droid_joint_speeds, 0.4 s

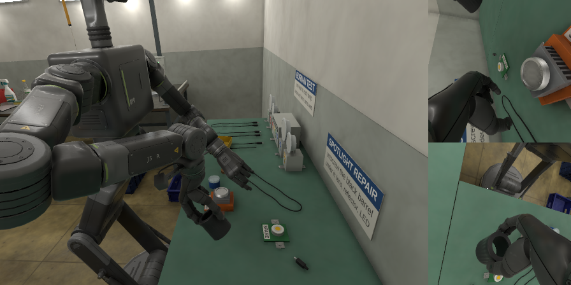R joints 67 71 -87 128 73 -71 -99, 336 -282 151, 61 -12 -79, -70 39 -60, 52, tips 15 12 125, 23 79 125, 6 79 125, -10 43 56, -22 42 51. L joints 30 22 -68 108 -2 -59 -7, 424 -19 82, 63 20 -75, -31 95 0, 33, tips 15 -14 124, 15 -80 125, 6 -44 74, -10 -40 66, -22 -39 59. Torso joints 396. Base. Camera 428 -756 587, -13 90 -42, 99 12 -6

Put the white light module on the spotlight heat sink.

[0.00, 0.00, 0.00, 0.00, 0.00, 0.00, 0.01, 0.62, 0.000, 0.000, 0.000, 0.000, 0.000, 0.000, 0.000, 0.000, 0.000, 0.000, 0.000, 0.000, 0.000, 0.000, 0.000, 0.29, -0.56, -0.08, -0.74, 0.16, 0.23, -0.20, 0.65, 0.000, 0.000, 0.000, 0.000, 0.000, 0.000, 0.000, 0.000, 0.000, 0.000, 0.000, 0.000, 0.000, 0.000, 0.000, 0.000, 0.000, 0.000, 0.000]
